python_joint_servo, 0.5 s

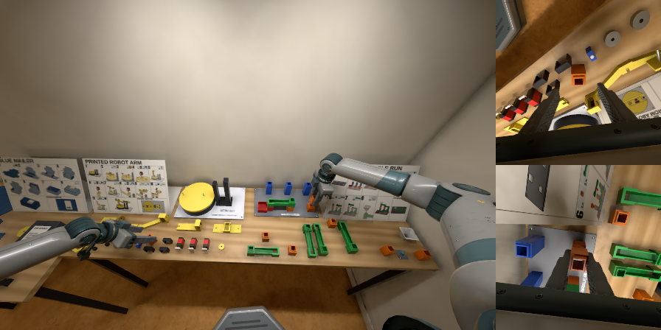R joints 60 51 -81 88 71 -75 -46, 605 -376 97, 0 0 -100, -100 10 0, 31. L joints 25 75 -61 111 58 -39 8, 485 427 82, 35 -23 -91, 54 84 0, 77. Torso joints 883. Base. Camera 137 -5 813, 72 -5 -69, -6 -100 0
right.servo_j([1.045, 0.885, -1.411, 1.533, 1.242, -1.310, -0.807])
right.gripper.move(0.031)
left.servo_j([0.438, 1.313, -1.072, 1.941, 1.010, -0.676, 0.145])
left.gripper.move(0.077)
torso.move(0.883)
base.move(0.000, 0.000, 0.000)

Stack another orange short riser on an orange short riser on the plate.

right.servo_j([1.008, 0.862, -1.415, 1.481, 1.229, -1.261, -0.832])
right.gripper.move(0.000)
left.servo_j([0.437, 1.312, -1.072, 1.940, 1.010, -0.675, 0.145])
